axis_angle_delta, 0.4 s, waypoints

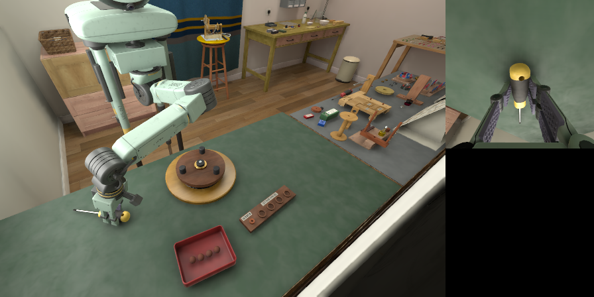R 652 -303 25, -18 -19 -96, 73 -69 0, 32. Base. Camera 1122 -218 619, -61 43 -67, 56 83 2

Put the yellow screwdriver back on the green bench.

position: 0.0 0.0 0.0; rotation: 0.28 -0.49 -0.83 0.1; gripper: 6.0
base: 0.0 0.0 0.0
